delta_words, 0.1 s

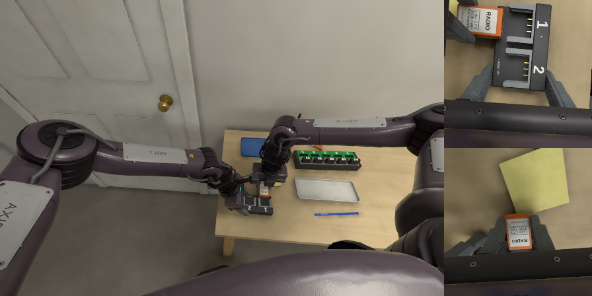R 160 636 328, 0 100 1, 100 0 -9, 34. L 87 651 265, 47 88 -4, -9 0 -100, 69. Base. Camera 670, 0 78 63, 100 0 0

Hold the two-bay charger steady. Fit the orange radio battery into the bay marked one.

R right 2 down 2 near 6 tipnear 1 tipleft 1 close 10 L down 1 tipaway 0 close 10 B500500500
